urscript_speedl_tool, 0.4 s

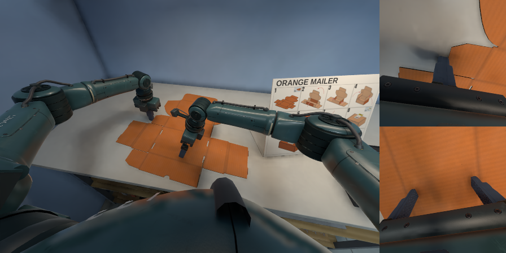R -15 492 354, -23 97 7, 29 0 96, 109. L -196 497 517, -1 100 1, 96 1 -29, 0. Base. Camera 509, 0 74 68, 100 0 0

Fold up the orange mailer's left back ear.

speedl(in_tool([0.000, 0.000, 0.000, 0.00, 0.00, 0.00]), a=5) # right
rq_move(1) # right
speedl(in_tool([0.000, 0.003, -0.027, 0.00, 0.00, 0.00]), a=5) # left
rq_move(255) # left
set_base([0.000, 0.000, 0.000])
